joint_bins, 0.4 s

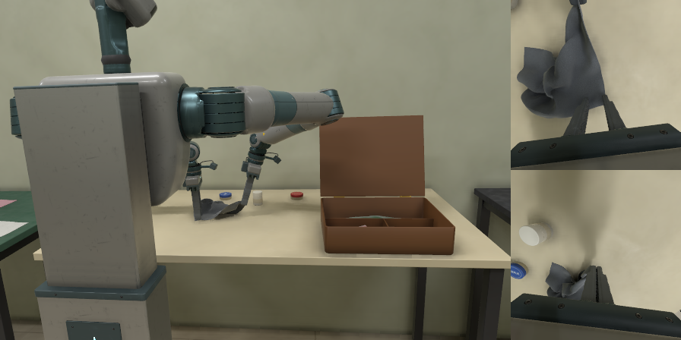R joints 89 40 -112 93 -80 54 -52, 632 -188 63, 0 29 -96, -99 -16 -5, 2. L joints 80 14 -105 87 -99 70 -5, 602 -4 18, 0 -4 -100, -99 -16 0, 33. Torso joints 749. Base. Camera -830 -437 535, 96 13 -23, 13 -99 -4

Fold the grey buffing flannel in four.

128 128 128 128 128 128 128 6 128 129 128 129 128 128 128 65 128 128 128 128
